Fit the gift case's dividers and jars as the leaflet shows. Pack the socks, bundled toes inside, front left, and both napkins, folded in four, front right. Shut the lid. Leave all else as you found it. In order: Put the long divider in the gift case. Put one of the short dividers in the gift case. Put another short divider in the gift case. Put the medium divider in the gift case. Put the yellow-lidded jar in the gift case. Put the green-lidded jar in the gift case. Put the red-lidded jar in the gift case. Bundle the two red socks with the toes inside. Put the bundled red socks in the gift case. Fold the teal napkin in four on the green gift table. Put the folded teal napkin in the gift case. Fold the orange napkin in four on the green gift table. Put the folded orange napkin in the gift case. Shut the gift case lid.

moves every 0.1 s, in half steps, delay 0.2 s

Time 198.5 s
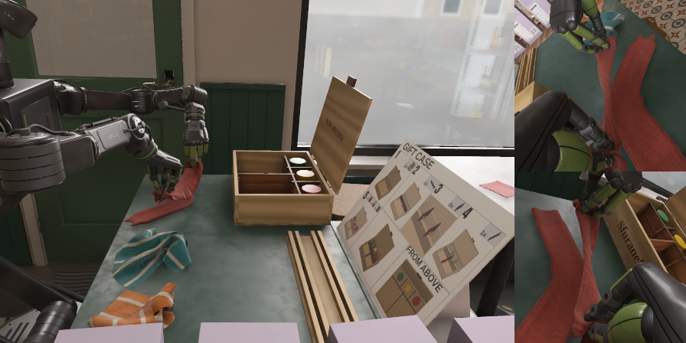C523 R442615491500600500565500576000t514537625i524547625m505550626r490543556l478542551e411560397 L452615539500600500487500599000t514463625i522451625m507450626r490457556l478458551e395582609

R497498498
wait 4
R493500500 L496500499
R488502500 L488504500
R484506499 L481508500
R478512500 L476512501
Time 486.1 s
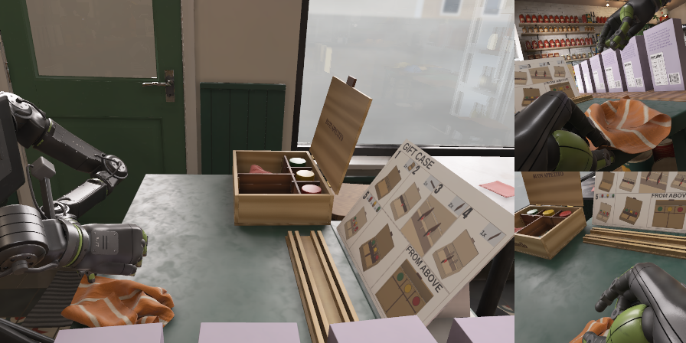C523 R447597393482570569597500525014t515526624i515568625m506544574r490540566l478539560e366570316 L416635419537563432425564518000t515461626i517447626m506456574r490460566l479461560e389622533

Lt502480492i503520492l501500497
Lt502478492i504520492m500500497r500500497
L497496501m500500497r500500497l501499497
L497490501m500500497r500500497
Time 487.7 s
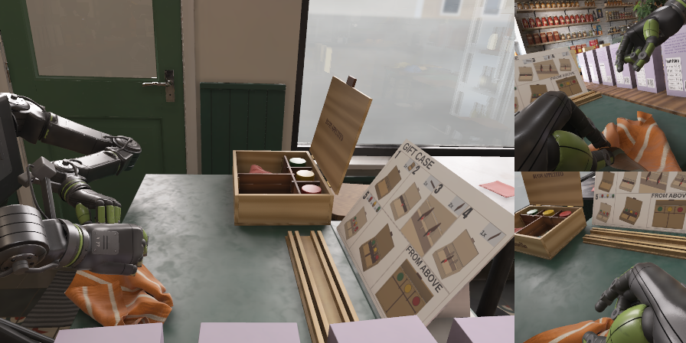C523 R447597393482570569597500525014t515526624i515568625m506544574r490540566l478539560e366570316 L422615424529573439416550520000t514462626i517449625m506455562r490458556l478458551e401606534

L517460525505496510500
L517458528505494510500
L516458527505494510500e511448512
L516460527506494509500
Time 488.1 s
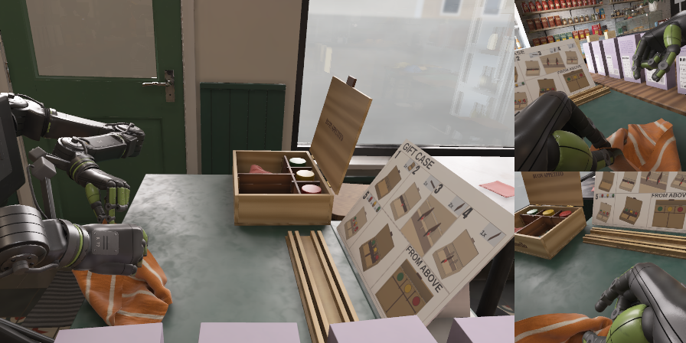C523 R447597393482570569597500525014t515526624i515568625m506544574r490540566l478539560e366570316 L427606430524578443411542519000t514462626i517449625m506455562r490457556l478458551e404596537

L516460530506494509500
L515460531506494509500
L515462531505494508500
L514462530505494508500
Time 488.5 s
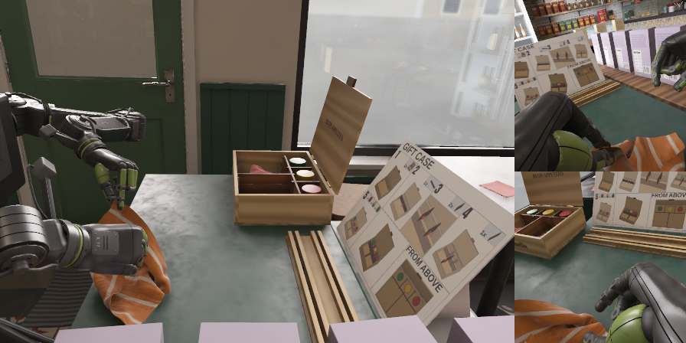C523 R447597393482570569597500525014t515526624i515568625m506544574r490540566l478539560e366571316 L430599435521582447408535517000t514462626i517449625m506455562r490457556l478458551e406586540

L513460532505494508500
L513460532506494506500e495460516
L511462531504496505500e492462516
L511460531504496505500
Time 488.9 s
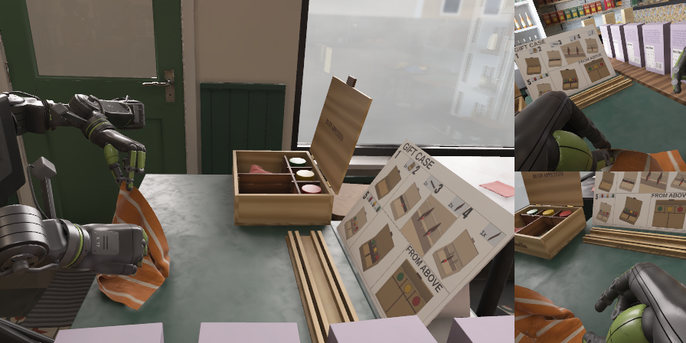C523 R447597393482570569597500525014t515526624i515568625m506544574r490540566l478539560e366571316 L434590443518586452405528514000t514462626i517449625m506455562r490457556l478458551e405578544

L511462531504496505500
L511460531504496505500
L511462534504496505500
L510462533505496503500
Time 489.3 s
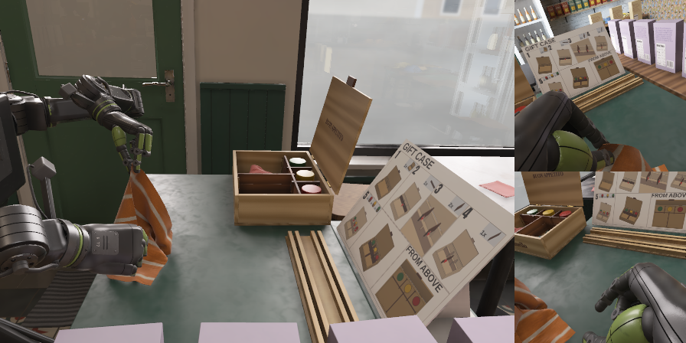C523 R447597393482570569597500525014t515526624i515568625m506544574r490540566l478539560e366571316 L437582449516588455404524512000t514462626i517449625m506455562r490457556l478458551e403571547

L509462534503496502500
L509464534502496504500
L507462533504496505500
L507462533505496503500
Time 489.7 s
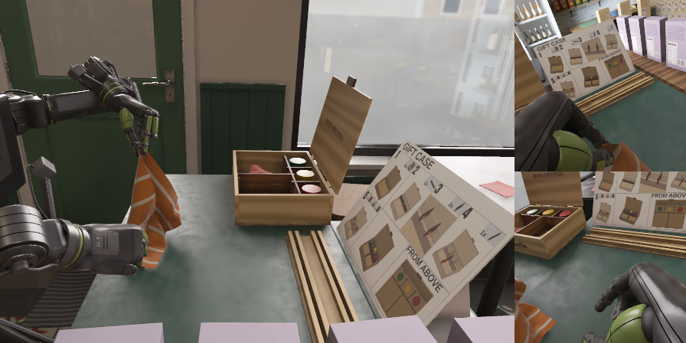C523 R447597393482570569597500525014t515526624i515568625m506544574r490540566l478539560e366571316 L439574457515590458403521509000t514462626i517449625m506455562r490457556l478458551e401565550

L506462535503494502500
L504464534502492504500
L504466531504492505500
L502468530504490505500
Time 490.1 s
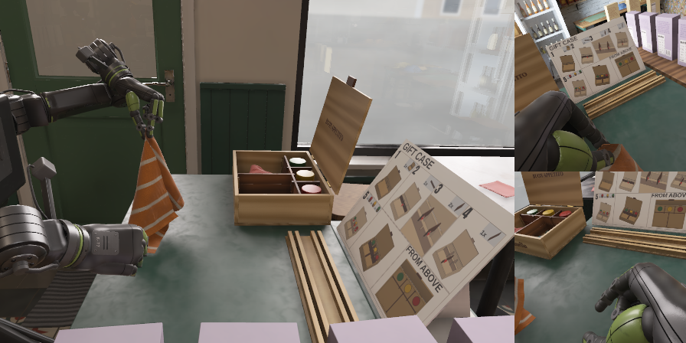C523 R447597393482570569597500525014t515526624i515568625m506544574r490540566l478539560e366571316 L441566464514591462402518506000t514462626i517449625m506455562r490457556l478458551e398561553

L500472526503490502500e490472505
L499476521502492501500e491476503
L500484514502494501500e498490499
L499490509502496501500e501496498
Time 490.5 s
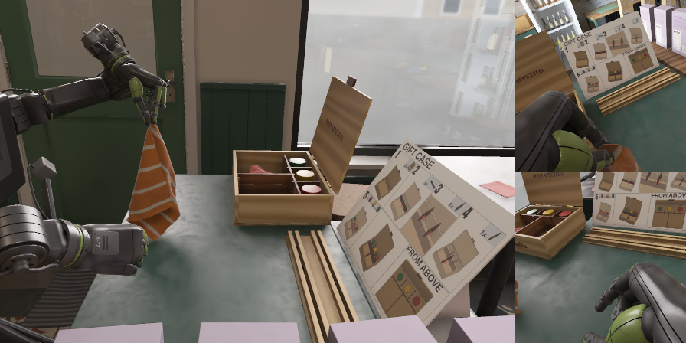C523 R447597393482570569597500525014t515526624i515568625m506544574r490540566l478539560e366570316 L442560470514593465401515500000t514462626i517450625m506455562r490457556l478458551e397556553

L498494506
hold
hold
hold
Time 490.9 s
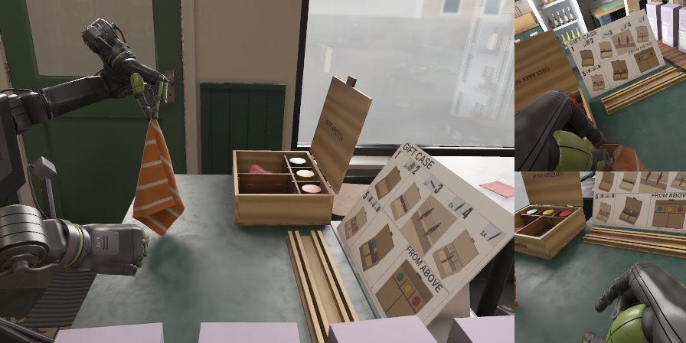C523 R447597393482570569597500525014t515526624i515568625m506544574r490540566l478539560e366570316 L442558471514593466401514497000t514462626i517450625m506455562r490457556l478458551e396554553

hold
hold
hold
hold
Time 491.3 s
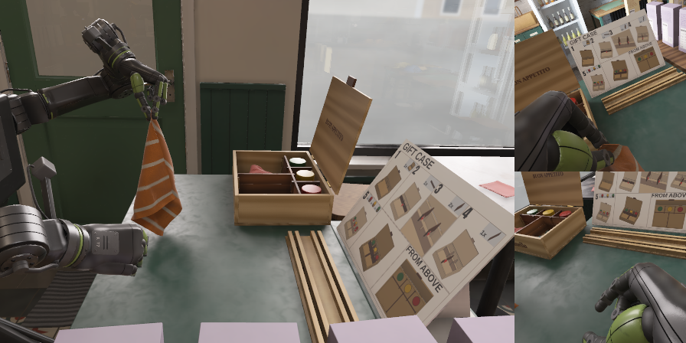C523 R447597393482570569597500525014t515526624i515568625m506544574r490540566l478539560e366570316 L442558471514593466401514497000t514462626i517450625m506455562r490457556l478458551e396554553

hold
hold
hold
hold
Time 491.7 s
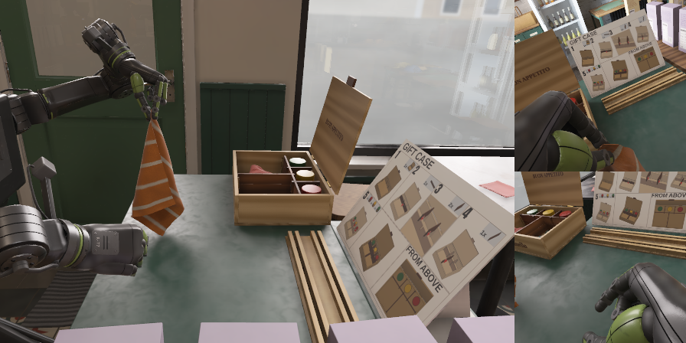C523 R447597393482570569597500525014t515526624i515568625m506544574r490540566l478539560e366570316 L442559471514593466401514497000t514462626i517450625m506455562r490457556l478458551e396554553

hold
hold
hold
hold
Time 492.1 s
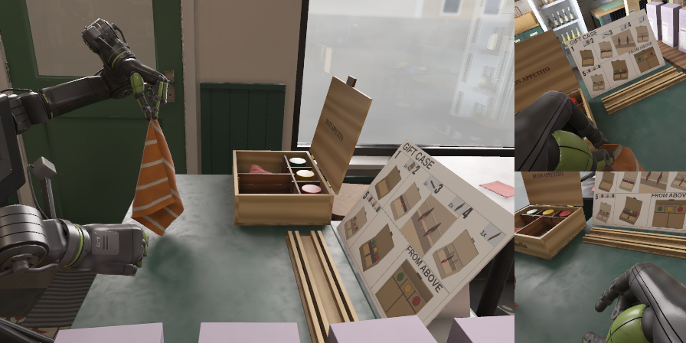C523 R447597393482570569597500525014t515526624i515568625m506544574r490540566l478539560e366570316 L442559471514593466401514497000t514462626i517450625m506455562r490457556l478458551e396554553

hold
hold
hold
hold
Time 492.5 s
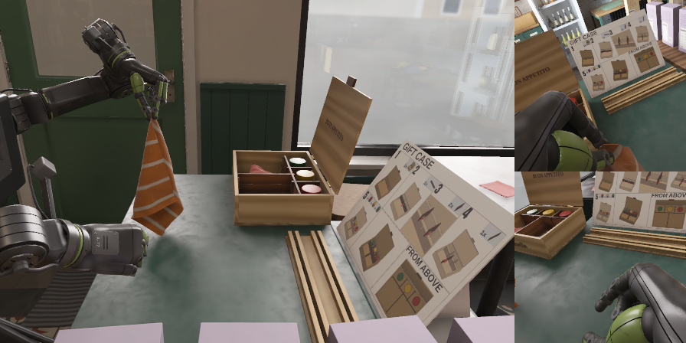C523 R447597393482570569597500525014t515526624i515568625m506544574r490540566l478539560e366570316 L442559471514593466401514497000t514462626i517450625m506455562r490457556l478458551e396554553

hold
hold
hold
hold
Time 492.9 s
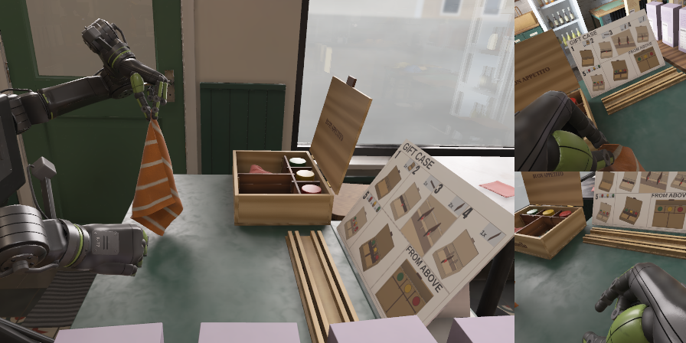C523 R447597393482570569597500525014t515526624i515568625m506544574r490540566l478539560e366570316 L442559471514593466401514497000t514462626i517450625m506455562r490457556l478458551e396554553

hold
hold
hold
hold
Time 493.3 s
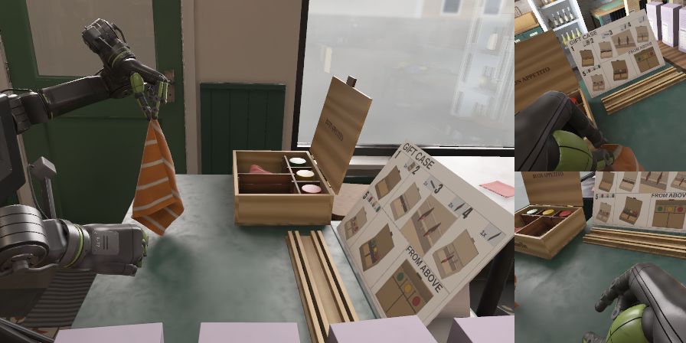C523 R447597393482570569597500525014t515526624i515568625m506544574r490540566l478539560e366570316 L442559471514593466401514497000t514462626i517450625m506455562r490457556l478458551e396554553

hold
hold
hold
hold
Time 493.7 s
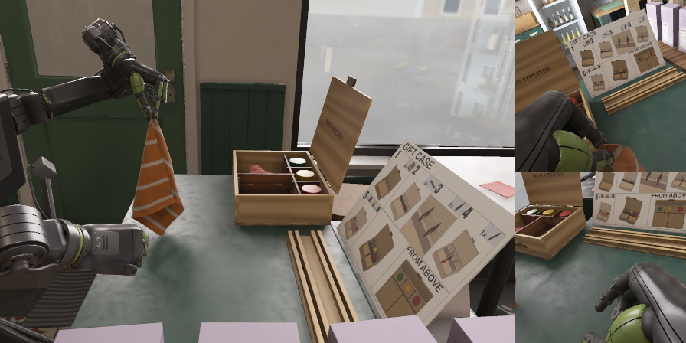C523 R447597393482570569597500525014t515526624i515568625m506544574r490540566l478539560e366570316 L442559471514593466401514497000t514462626i517450625m506455562r490457556l478458551e396554553

hold
hold
hold
hold
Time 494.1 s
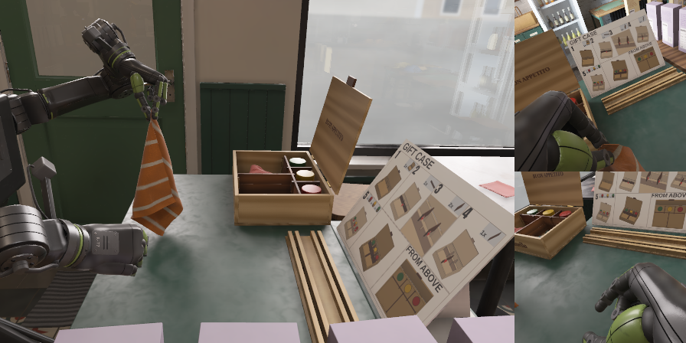C523 R447597393482570569597500525014t515526624i515568625m506544574r490540566l478539560e366570316 L442559471514593466401514497000t514462626i517450625m506455562r490457556l478458551e396554553

hold
hold
hold
hold
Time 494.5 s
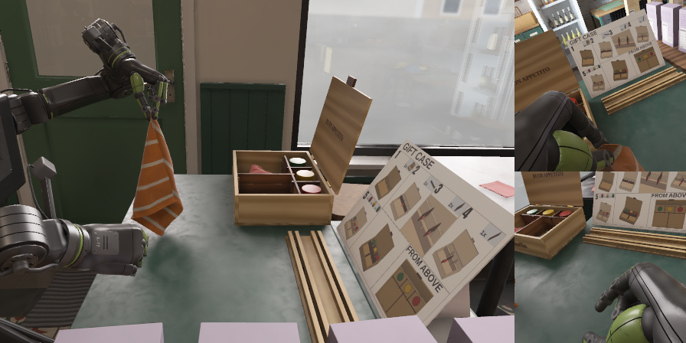C523 R447597393482570569597500525014t515526624i515568625m506544574r490540566l478539560e366570316 L442559471514593466401514497000t514462626i517450625m506455562r490457556l478458551e396554553

hold
hold
hold
hold
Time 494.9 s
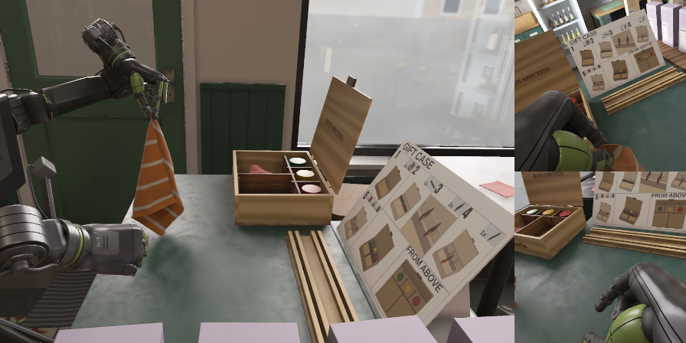C523 R447597393482570569597500525014t515526624i515568625m506544574r490540566l478539560e366570316 L442559471514593466401514497000t514462626i517450625m506455562r490457556l478458551e396554553

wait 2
R498498503
R498496506 L497498501500504500500
R497496508500498500500 L499498502500506500500
R499496509 L498498503500508500500
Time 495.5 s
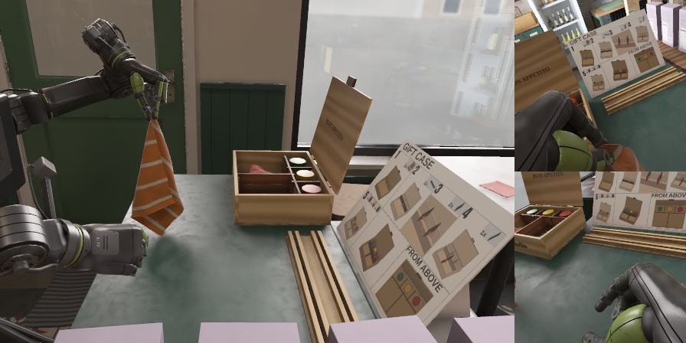C523 R447597393482570569597500525014t515526624i515568625m506544574r490540566l478539560e366570316 L442559471514593466401514497000t514462626i517450625m506455562r490457556l478458551e396554553

R500496512502498501500 L498498503500512500500
R498496513503498499500 L499498502498516499500
R499496516503498499500 L499498502498518499500
R501496517 L498498503500518500500
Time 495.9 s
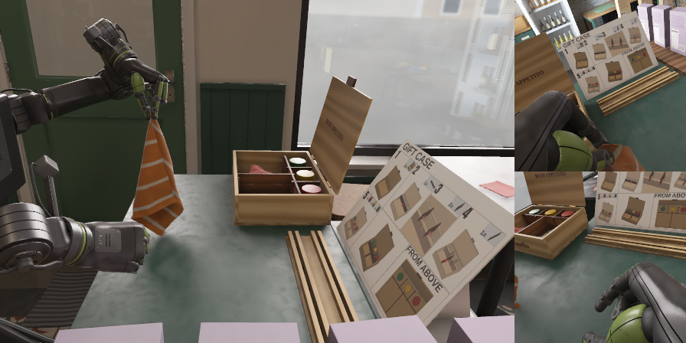C523 R447597395481570569597500526014t515526624i515568625m506544574r490540566l478539560e368571316 L442558471512593466401514504000t514462626i517450625m506455562r490457556l478458551e396555554

R500496519502498501500 L498498503500520500500
R499496521502496501500 L501498503500522500500
R499496521503496499500 L501498503500522500500
R500496522503498499500 L499498502500522500500
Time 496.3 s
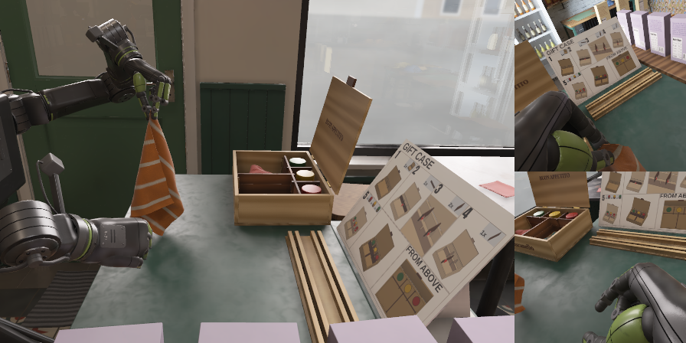C523 R448596398480569570596500528014t515526624i515568625m506544574r490540566l478539560e370571317 L442558471507593464403514518000t514462626i517450625m506455562r490457556l478458551e395558556

R499496523502498501500 L497498501500522500500
R499496523502498501500 L497498501500522500500
R499496523504498501500 L499498502500522500500
R499498523504496501500e516496505 L499498502500522500500
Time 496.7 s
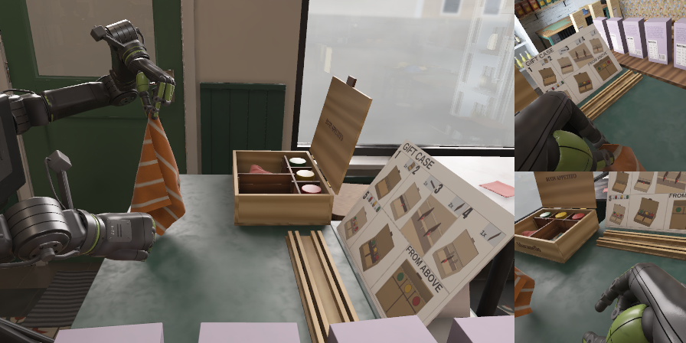C523 R448596403478567570595500530014t515526624i515568625m506544574r490540566l478539560e373571318 L443558471500593464407514534000t514462626i517450625m506455562r490457556l478458551e395561556

R499498523 L499498502498522499500
R499496523502498501500 L499500502498522499500
R498498525502498501500 L499500502500522500500
R500498526503498499500 L499496502500522500500
